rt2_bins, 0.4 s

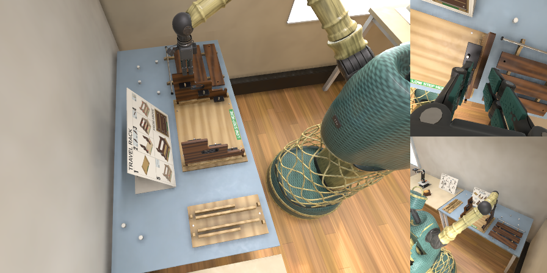R 815 -374 270, 1 0 -100, 2 -100 0, 30. Base. Camera 851 455 1059, -7 -49 -87, -99 15 0

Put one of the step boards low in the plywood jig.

0 128 128 155 128 128 128 186 128 128 128
